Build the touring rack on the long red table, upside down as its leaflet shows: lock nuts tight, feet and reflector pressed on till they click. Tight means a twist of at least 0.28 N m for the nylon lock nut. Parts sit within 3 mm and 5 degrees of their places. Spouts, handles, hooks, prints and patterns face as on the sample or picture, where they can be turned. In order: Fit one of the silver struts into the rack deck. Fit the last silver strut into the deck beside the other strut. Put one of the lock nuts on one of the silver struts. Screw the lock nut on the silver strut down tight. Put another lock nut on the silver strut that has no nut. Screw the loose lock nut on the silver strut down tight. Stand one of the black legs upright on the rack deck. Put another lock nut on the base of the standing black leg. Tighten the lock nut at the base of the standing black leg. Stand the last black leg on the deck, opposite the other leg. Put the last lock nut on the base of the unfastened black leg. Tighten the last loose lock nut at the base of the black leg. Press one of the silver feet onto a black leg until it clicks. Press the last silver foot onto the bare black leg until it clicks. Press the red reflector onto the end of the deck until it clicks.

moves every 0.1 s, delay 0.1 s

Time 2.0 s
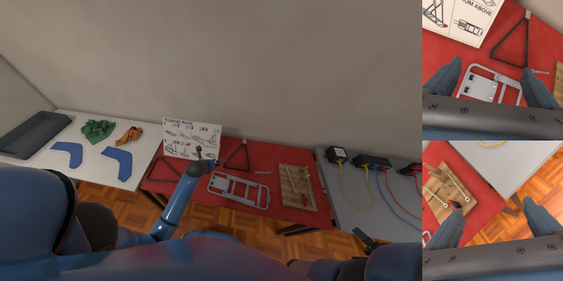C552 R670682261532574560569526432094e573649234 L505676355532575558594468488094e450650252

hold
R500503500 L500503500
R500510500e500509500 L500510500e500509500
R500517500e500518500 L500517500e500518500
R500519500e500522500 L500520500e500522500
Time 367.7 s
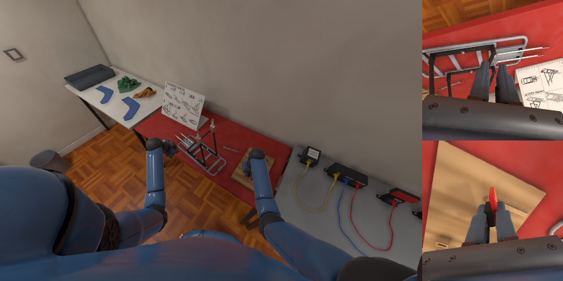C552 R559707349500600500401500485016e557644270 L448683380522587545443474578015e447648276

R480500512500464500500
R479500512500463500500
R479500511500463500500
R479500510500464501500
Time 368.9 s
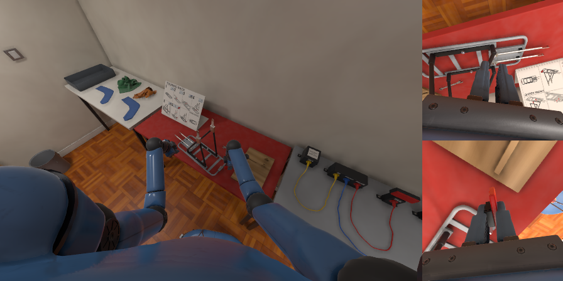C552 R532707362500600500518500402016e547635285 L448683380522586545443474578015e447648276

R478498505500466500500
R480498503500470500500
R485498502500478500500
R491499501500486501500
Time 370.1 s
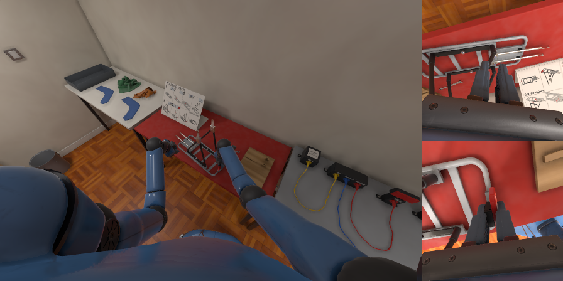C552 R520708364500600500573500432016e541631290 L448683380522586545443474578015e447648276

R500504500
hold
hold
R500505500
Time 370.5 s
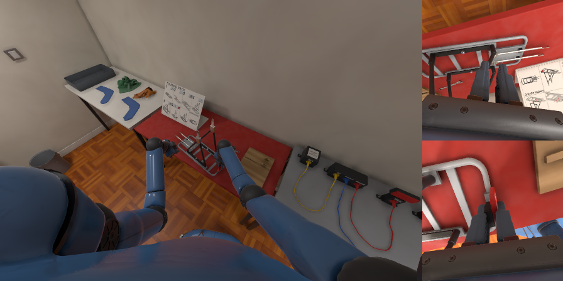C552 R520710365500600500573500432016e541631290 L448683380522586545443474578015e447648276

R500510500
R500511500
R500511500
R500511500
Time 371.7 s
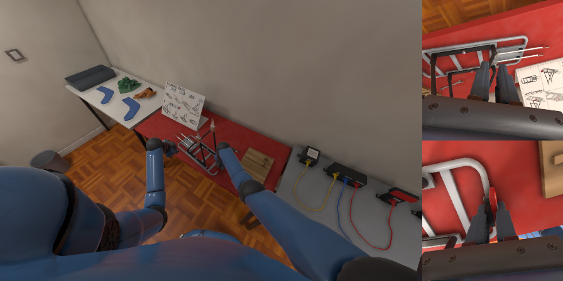C551 R520715366500600500573500432016e540627295 L448683380522586545443474578015e447648277

R501503500
R501500500
R500498500
R500497500
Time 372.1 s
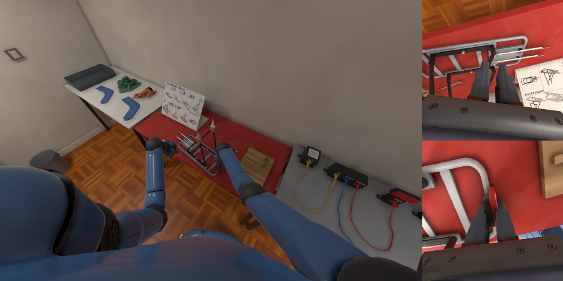C552 R520715364500600500573500432016e541629292 L448683380522586545443474578015e447648276

hold
hold
hold
R500499500500500500500
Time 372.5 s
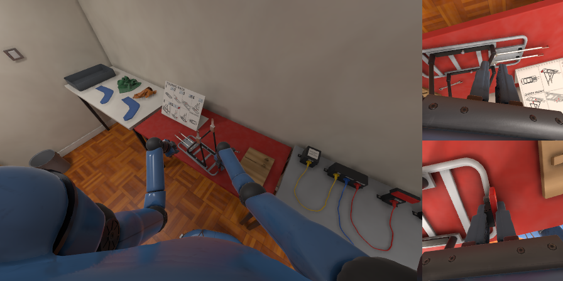C552 R520714364500600500573500432016e541629292 L448683380522586545443474578015e447648276

R501500500500500500514
R501500500
R500499500500501500500
hold
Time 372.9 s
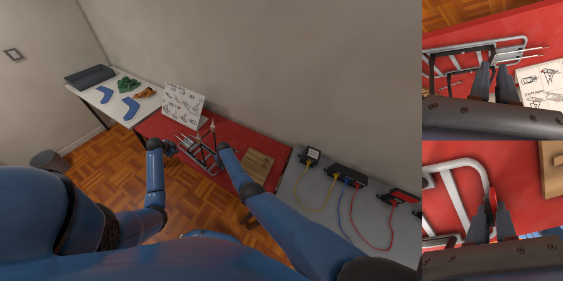C552 R520714365500600500573500432025e541629292 L448683380522586545443474578015e447648276

hold
hold
L500500500500500500525
R500494499
R500487500
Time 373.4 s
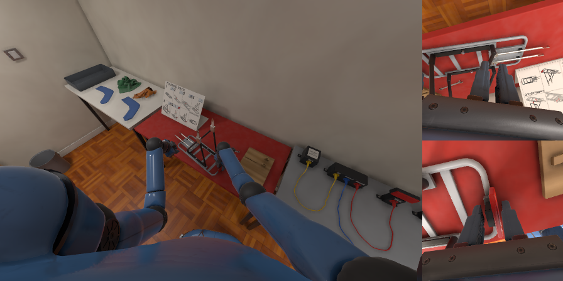C552 R520714364500600500573500432030e541629292 L448683380522587545443474578017e447648276

R500480500
R501475498
R503468492
R505463485500500500510
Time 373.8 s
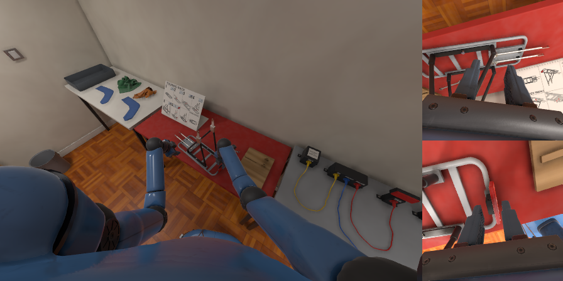C552 R520703363500600500573500432030e542633287 L448683380522586545443474578040e447648276

R506463478
R507468475
R506478480
R504487488
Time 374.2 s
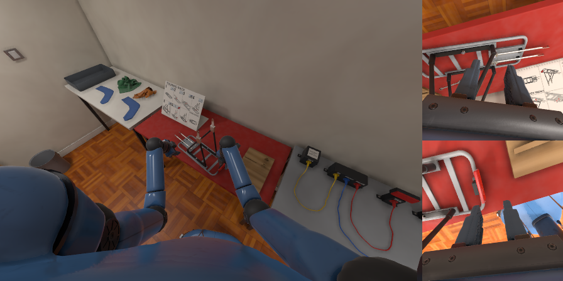C552 R523690355500600501573501432040e544639279 L448683380522586545443474578040e447648276

R502495494
hold
R500500500
hold
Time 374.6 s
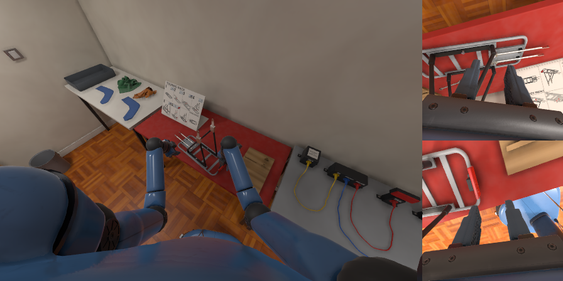C552 R523688352500600500573500432040e545640276 L448683380522586545443474578040e447648276

hold
hold
hold
hold
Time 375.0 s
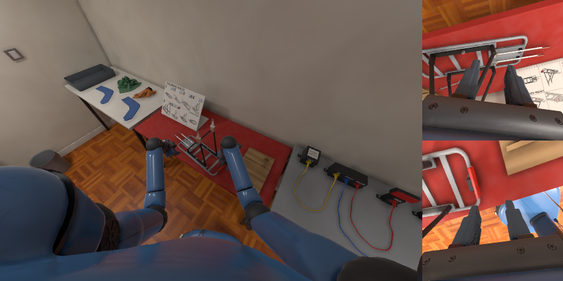C552 R523687353500600500573500432040e545640276 L448683380522586545443474578040e447648276

hold
hold
hold
hold
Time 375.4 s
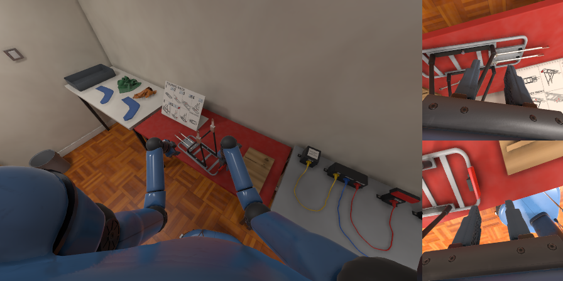C552 R523688353500600500573500432040e545640276 L448683380522586545443474578040e447648276

done
